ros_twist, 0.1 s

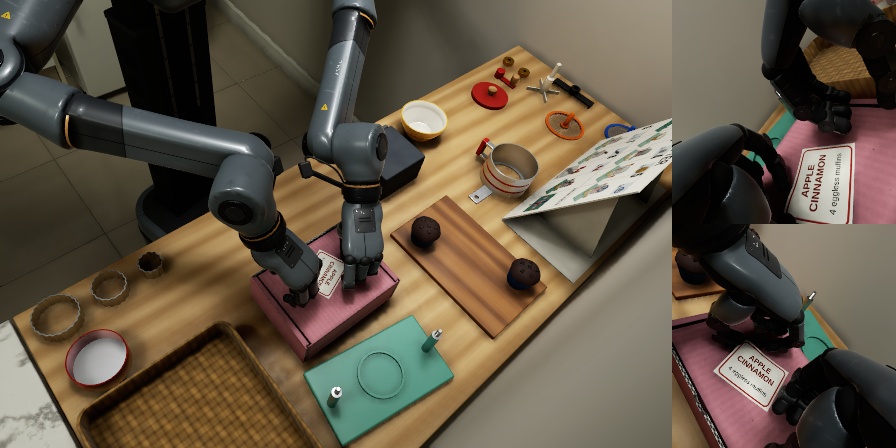R 597 -334 107, -22 1 -98, 96 20 -21, 27, tips 17 26 124, 25 69 125, 6 69 125, -14 68 121. L 660 -244 79, 7 -7 -99, -74 66 -10, 14, tips 17 -26 107, 26 -67 109, 6 -44 75, -13 -41 67. Base. Camera 819 -636 819, -26 51 -82, 78 62 13

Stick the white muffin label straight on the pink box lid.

right_twist: {linear: {x: -0.067, y: -0.031, z: -0.007}, angular: {x: 0.01, y: -0.01, z: 0.64}}
right_gripper: {position: 0.026}
right_thumb: {thumb_x: 0.000, thumb_y: 0.000, thumb_z: 0.000}
right_index: {index_x: 0.000, index_y: 0.000, index_z: 0.000}
right_middle: {middle_x: 0.000, middle_y: 0.000, middle_z: 0.000}
right_ring: {ring_x: 0.000, ring_y: 0.000, ring_z: 0.000}
left_twist: {linear: {x: 0.000, y: 0.000, z: 0.000}, angular: {x: 0.00, y: 0.00, z: 0.00}}
left_gripper: {position: 0.013}
left_thumb: {thumb_x: 0.000, thumb_y: 0.000, thumb_z: 0.000}
left_index: {index_x: 0.000, index_y: 0.000, index_z: 0.000}
left_middle: {middle_x: 0.000, middle_y: 0.000, middle_z: 0.000}
left_ring: {ring_x: 0.000, ring_y: 0.000, ring_z: 0.000}
cmd_vel: {linear: {x: 0.000, y: 0.000}, angular: {z: 0.00}}
